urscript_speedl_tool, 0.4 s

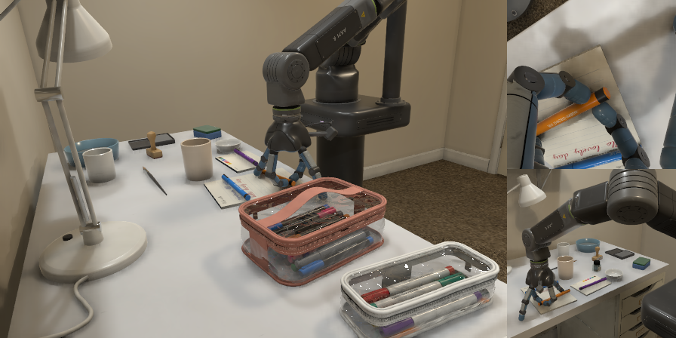R 61 318 755, 0 100 0, -74 0 -67, 9, tips 0 -13 132, 96 0 142, 0 12 131, -104 0 138. Camera 329, -2 34 94, 100 6 0

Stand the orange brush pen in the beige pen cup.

speedl(in_tool([0.000, 0.000, -0.142, -0.17, 0.07, 0.00]), a=5)
rq_move(255)
set_thumb([0.000, 0.000, 0.000])
set_index([-0.010, 0.000, 0.005])
set_middle([-0.001, -0.002, 0.001])
set_ring([0.000, 0.000, 0.000])
